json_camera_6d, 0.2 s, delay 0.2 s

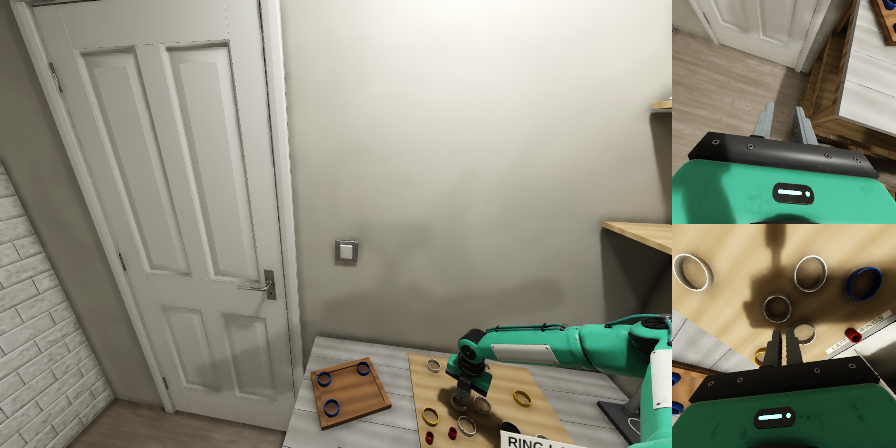R 394 537 743, 0 94 35, 74 23 -63, 7. L -330 632 427, -1 44 90, 100 1 1, 30. Base. Camera 1605, 0 -94 -35
{"right": {"position": [0.394, 0.537, 0.743], "rotation": [0.673, -0.262, 0.692, 0.740, 0.233, -0.631], "gripper": 0.007}, "left": {"position": [-0.330, 0.632, 0.427], "rotation": [0.004, -0.897, 0.441, 1.000, 0.010, 0.011], "gripper": 0.030}, "base": [0.000, 0.000, 0.000]}

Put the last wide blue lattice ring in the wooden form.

{"right": {"position": [0.483, 0.554, 0.704], "rotation": [0.821, -0.207, 0.532, 0.571, 0.281, -0.772], "gripper": 0.009}, "left": {"position": [-0.329, 0.632, 0.427], "rotation": [0.004, -0.897, 0.441, 1.000, 0.010, 0.011], "gripper": 0.030}, "base": [0.000, 0.000, 0.000]}
